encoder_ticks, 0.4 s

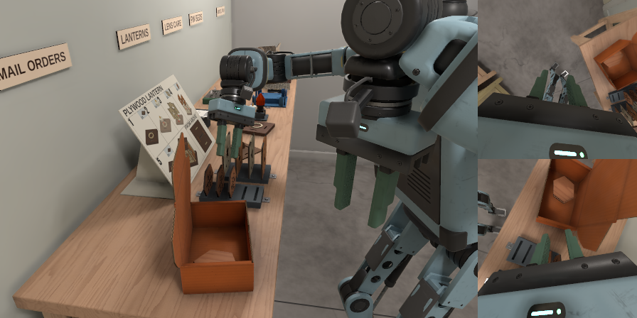R joints 90 39 -71 107 -96 71 -51, 492 -79 188, 18 48 -86, 86 34 38, 31. L joints 109 68 -66 114 -76 115 -101, 379 362 317, -1 1 -100, 50 -87 -1, 36. Torso joints 486. Base. Camera 563 674 549, -12 -89 -45, -99 14 -1
3072,2492,1238,3264,953,2856,1465,31,3289,2823,1296,3346,1178,3357,902,36,486,0,0,2048

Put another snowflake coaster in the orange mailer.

3084,2547,1216,3296,947,2966,1765,24,3290,2823,1296,3346,1178,3358,902,36,486,0,0,2048
